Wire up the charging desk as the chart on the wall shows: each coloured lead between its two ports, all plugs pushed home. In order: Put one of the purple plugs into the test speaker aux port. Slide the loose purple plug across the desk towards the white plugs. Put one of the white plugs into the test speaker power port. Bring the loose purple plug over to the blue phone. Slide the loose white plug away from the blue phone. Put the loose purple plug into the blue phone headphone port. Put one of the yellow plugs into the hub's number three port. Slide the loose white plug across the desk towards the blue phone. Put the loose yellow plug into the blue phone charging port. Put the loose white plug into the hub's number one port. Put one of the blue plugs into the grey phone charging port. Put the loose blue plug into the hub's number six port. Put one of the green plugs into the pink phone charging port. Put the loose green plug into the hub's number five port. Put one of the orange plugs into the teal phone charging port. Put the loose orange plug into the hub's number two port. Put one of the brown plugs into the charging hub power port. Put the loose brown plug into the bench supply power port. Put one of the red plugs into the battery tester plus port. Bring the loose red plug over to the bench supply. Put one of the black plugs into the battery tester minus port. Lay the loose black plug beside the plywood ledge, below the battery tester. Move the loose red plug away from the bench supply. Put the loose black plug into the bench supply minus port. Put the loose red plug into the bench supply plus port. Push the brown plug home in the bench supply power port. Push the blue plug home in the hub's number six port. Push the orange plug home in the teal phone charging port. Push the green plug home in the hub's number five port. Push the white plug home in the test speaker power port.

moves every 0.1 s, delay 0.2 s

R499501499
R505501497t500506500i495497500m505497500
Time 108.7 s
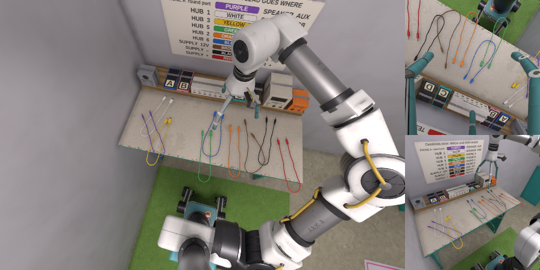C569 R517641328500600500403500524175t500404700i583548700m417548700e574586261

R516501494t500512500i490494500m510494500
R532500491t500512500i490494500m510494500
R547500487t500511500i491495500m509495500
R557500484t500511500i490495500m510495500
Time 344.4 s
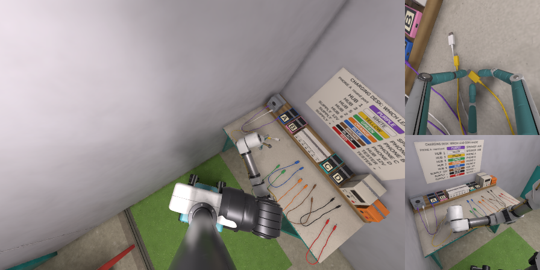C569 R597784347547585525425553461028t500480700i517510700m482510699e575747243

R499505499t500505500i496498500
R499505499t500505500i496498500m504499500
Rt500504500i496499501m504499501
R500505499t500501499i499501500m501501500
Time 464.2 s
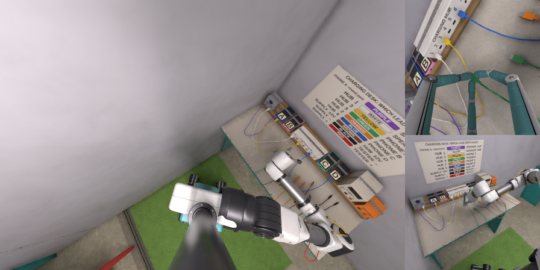C569 R622763325543583534434555448008t500492698i511504699m489505699e621705218

R517500569500504500500e486526565
R518499568500504500500e486519566
R521499566500503500500e486512564
R526501562500503500500
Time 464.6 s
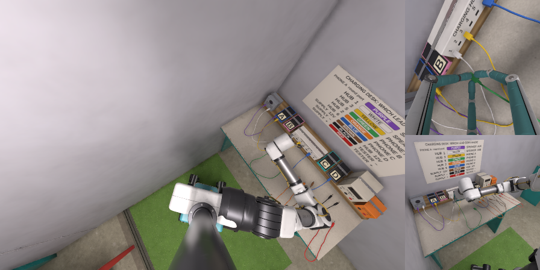C569 R628764347545584531431554451008t500492698i511504699m489505699e615716240

R530508550500503500500
R530515536501503500500
R521515519501503500500
hold
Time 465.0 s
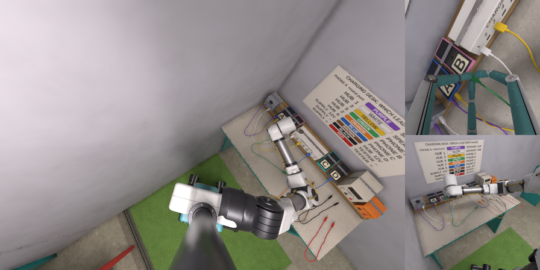C569 R637765366545585528429553454008t500492698i511504699m489505699e611718257

R503503501
hold
hold
hold
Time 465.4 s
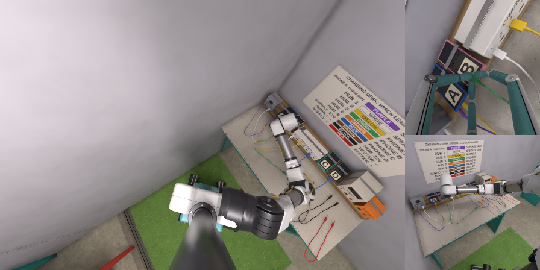C569 R642768370546584528428554456008t500492698i511504699m489505699e611718259

hold
hold
R499499498
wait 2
R499499499
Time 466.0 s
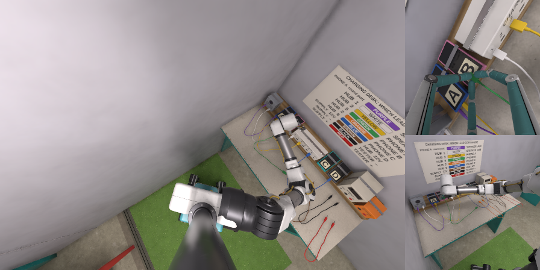C569 R642768370546584528428554456008t500492698i511504699m489505699e611718258

hold
hold
R498501499
R497505498500499501500
R496510498499499501500
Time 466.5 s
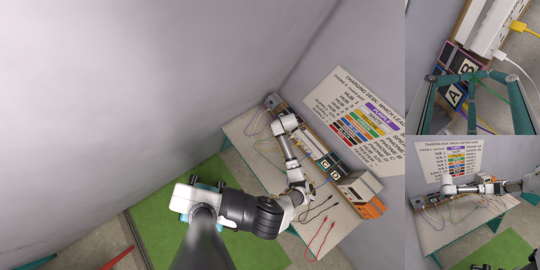C569 R642767370546584528428554456008t500492698i511504699m489505699e611718258

R496512498499499502500
R496512498
R496509498t500499500i497500499m503500499
R496507497t500495501i500502500m500502500
